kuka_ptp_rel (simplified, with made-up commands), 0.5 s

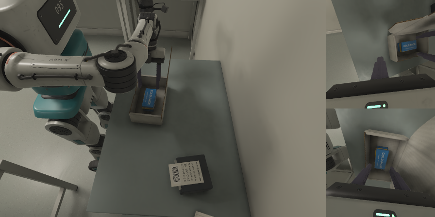R joints 88 2 -99 86 88 -101 0, 397 -22 125, -3 -33 -94, 100 -9 0, 69. L joints 75 64 -82 122 -92 71 -129, 396 185 138, 7 -32 -95, -10 -95 31, 0. Torso joints 406. Base. Camera 474 -518 703, -1 54 -84, 100 3 0

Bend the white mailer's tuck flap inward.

R: PTP_REL {A1 -0.17, A2 -0.13, A3 -0.09, A4 -0.82, A5 -0.05, A6 0.10, A7 -0.70}
L: PTP_REL {A1 -0.08, A2 -0.41, A3 -0.07, A4 -0.80, A5 0.17, A6 0.02, A7 -0.41}
SET_base({forward -59.6, left 0.0, turn_left 0.11})
